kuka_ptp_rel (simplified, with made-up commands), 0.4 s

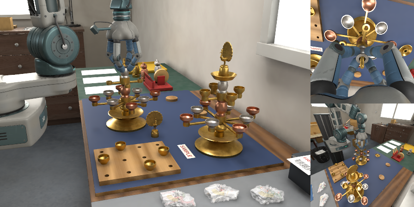R joints -14 -16 -11 131 0 60 -26, 445 164 233, 2 1 -100, 58 82 2, 20, tips 0 -20 157, 20 0 156, 0 19 157, -20 0 157. Torso joints 586. Base. Camera 270 -872 460, 25 91 -33, 96 -27 0

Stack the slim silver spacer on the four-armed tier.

PTP_REL {A1 0.00, A2 0.01, A3 0.09, A4 0.08, A5 -0.01, A6 -0.16, A7 0.00}
GRIP(31.9)
SET_thumb({thumb_x 0.0, thumb_y -15.3, thumb_z 4.2})
SET_index({index_x 20.2, index_y 0.0, index_z 7.0})
SET_middle({middle_x 0.0, middle_y 22.8, middle_z 8.1})
SET_ring({ring_x -20.7, ring_y 0.0, ring_z 7.3})
